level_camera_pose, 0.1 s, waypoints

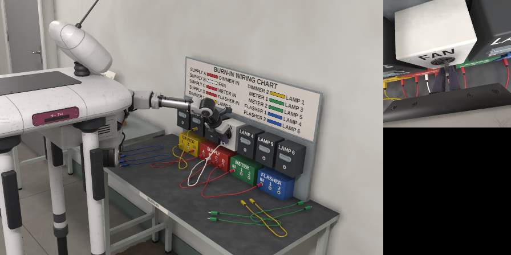R 182 750 1835, 42 82 38, 66 1 -75, 10. Camera 922, 1 35 94, 100 -4 0
R545688709542582538566501425010

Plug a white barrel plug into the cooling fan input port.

R545688709544582538566500425037
